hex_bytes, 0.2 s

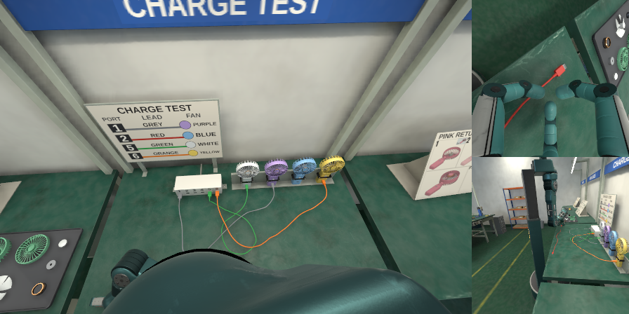R -371 725 8, -63 77 -1, -41 -32 86, 19, tips 0 -18 137, 16 9 137, -16 9 136. Base. Head -28 52. Camera 764, 0 78 62, 100 0 0

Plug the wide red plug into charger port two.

7F87F980E800800800DE4800800800800800800800800800800800800800800
